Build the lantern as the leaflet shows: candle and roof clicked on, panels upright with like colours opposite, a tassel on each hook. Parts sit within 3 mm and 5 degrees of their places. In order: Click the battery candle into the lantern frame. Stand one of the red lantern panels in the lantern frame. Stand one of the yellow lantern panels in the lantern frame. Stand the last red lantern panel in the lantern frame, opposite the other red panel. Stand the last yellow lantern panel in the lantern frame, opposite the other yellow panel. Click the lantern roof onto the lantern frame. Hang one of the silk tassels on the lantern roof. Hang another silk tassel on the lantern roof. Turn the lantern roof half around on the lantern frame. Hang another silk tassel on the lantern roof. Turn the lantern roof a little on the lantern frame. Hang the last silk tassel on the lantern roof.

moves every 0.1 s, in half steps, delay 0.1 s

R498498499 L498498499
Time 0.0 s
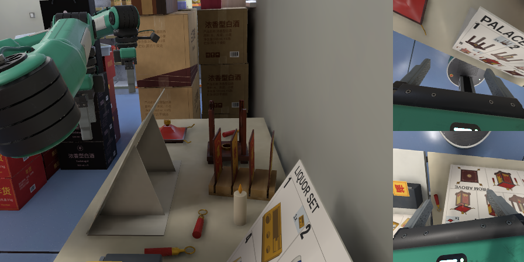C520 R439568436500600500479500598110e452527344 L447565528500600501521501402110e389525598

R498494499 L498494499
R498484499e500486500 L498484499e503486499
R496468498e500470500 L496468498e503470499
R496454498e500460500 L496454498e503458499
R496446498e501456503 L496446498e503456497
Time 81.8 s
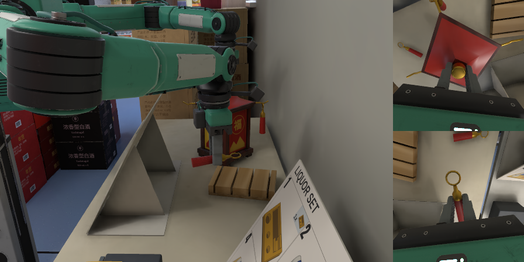C520 R513586429504600502523501403016e462517348 L525573537498600500447499415027e461513604

R551486588522452444500
R544494589528452447500
R538496589531450450500
R531498588536450452500
R524502589541450457500
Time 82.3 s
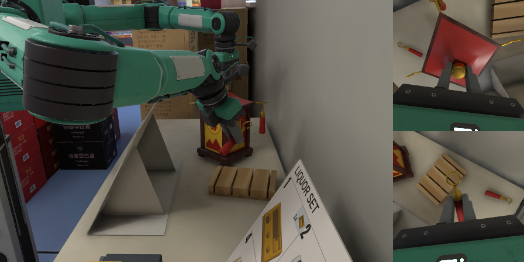C520 R526583453541584534563501422016e465520350 L524573537498600500447499415027e461513604

R514508589544450460500e502528505
R504512587546452464500e511526514
R491516575542458473500
R482520560537466479500
R482520551536470483500e556466546
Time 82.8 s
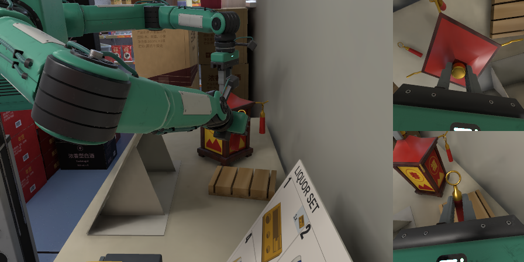C520 R528586475539550578589501455016e466527352 L524573537498600500447499415027e461513604

R480520561540466485500e578458571
R476520575546458485500
R473518576542460490500
R482508560531472494500
R489498539519484497500
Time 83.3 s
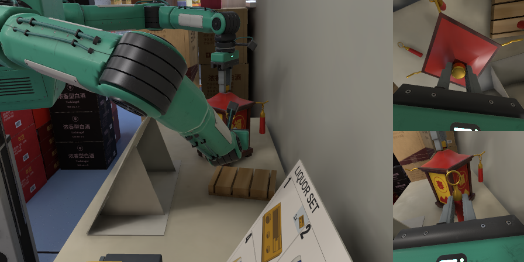C520 R524592492514513598599502486016e483524370 L525573537498600500447499415027e461513604

R490496522512490499500
R493496510
hold
hold
hold
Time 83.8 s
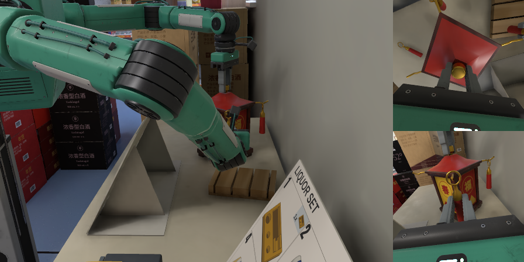C520 R523592496507506600600502492016e486528376 L524573537498600500447499415027e461512604

hold
R493498510
R489500521
R490504528
R494506528
R500508526
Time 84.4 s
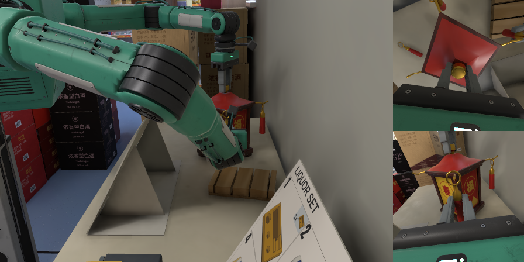C520 R522593500507506600600502492016e487529378 L524573537498600500447499415027e461513604

R498510525
R497512523
R496512518
R496510514
R499508508
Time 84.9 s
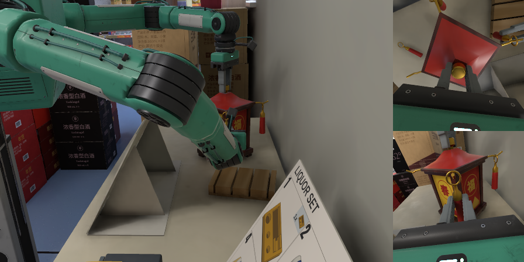C520 R522596506507506600600502492016e489533383 L524573537498600500447499415027e461512604

R498504504
hold
hold
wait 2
R497498501501498498524
hold
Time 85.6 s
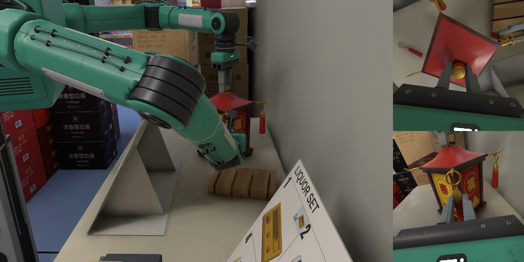C520 R522597507508506600600502492016e489535384 L524573537498600500447499415027e461512604

R496496500500500500500
R496496500
hold
hold
R495496472502500501500
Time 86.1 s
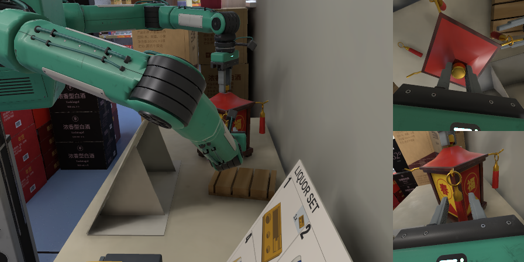C520 R522597507507506600600501493040e490534385 L524573537498600500447499415027e461512604

R492490440 L497490501
R491464420 L496478500
R491436420 L496468498500498500500
R491424431 L496472498500494500500
R491432450 L497484501498490499500
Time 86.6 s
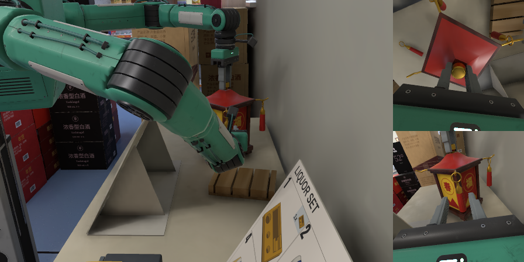C520 R521588490507505600600502492040e484527373 L525570537498600500448499415027e461511604

R496458489 L497492503498482499500
R500482524 L497492503500474500500
R499496528 L497494503502464501500
L497492501500454500500
L496490498498446499500
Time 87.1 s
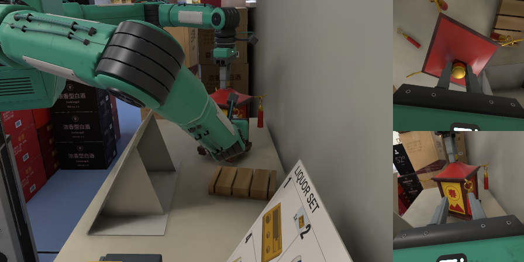C520 R521581490507505600600502493040e482521368 L525570538498600500470499405027e461511604

L495490498498444499500e502498496
L496492500500442500500e501494498
L497492503502442501500e505496493
L497492501500442500500e505498493
R497498501 L497492501498442499500e504500495
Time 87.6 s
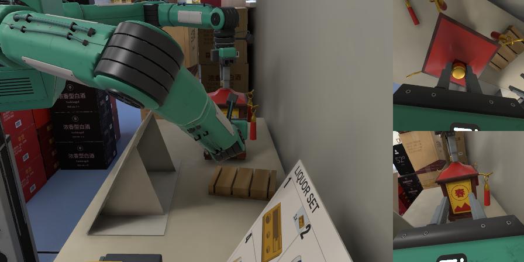C520 R520581489507505600600502493040e482521368 L524569537499600499523500403027e460511605

L496492500497440501500e501498498
L496490500499442502500
L497490501500444500500
L499488502501450498500
L497492501500458500500
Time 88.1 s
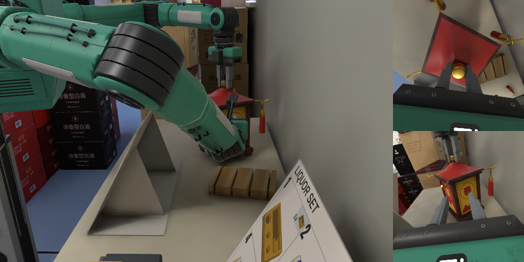C520 R521581489507505600600502493040e482521368 L525569537500600498570499429027e460511605

L496492500500468500500
L496492500500478500500
L497492501500488500500
L496496500500494500500
L496502500
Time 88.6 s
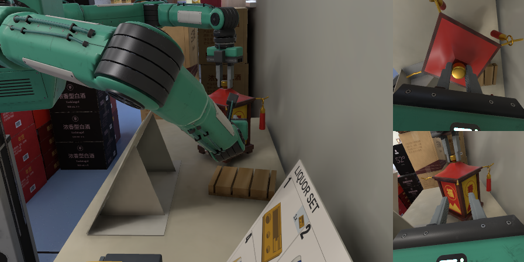C520 R520581489507505600600502493040e482521368 L525570537500600499584499446027e460511605

L497506501
L497504501
L497502501
L496500500
hold
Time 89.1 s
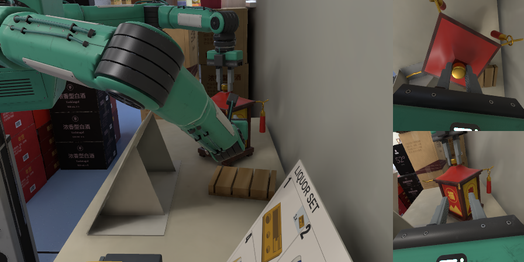C520 R521581489507505600600502493040e482521368 L525573537500600499585499447027e460512605

hold
hold
L497498501500500500521
hold
hold
hold
